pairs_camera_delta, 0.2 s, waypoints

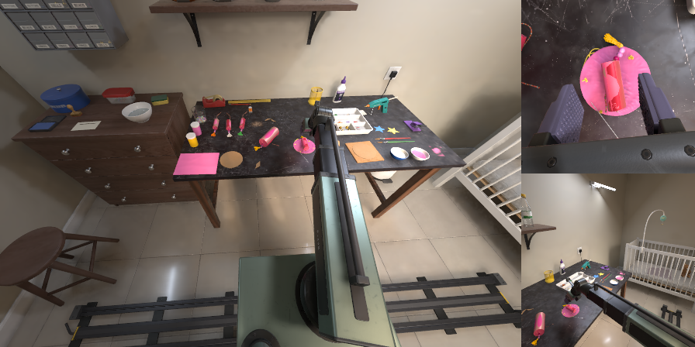R 244 -217 884, -2 9 100, 100 -3 2, 58. Base. Camera 674, 0 -62 -78

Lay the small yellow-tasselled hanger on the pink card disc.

position x=+0 y=-17 z=-20 rotation rx=-0.9 ry=+0.0 rz=+0.0 | base forward=+0 left=+0 turn_left=+0.0
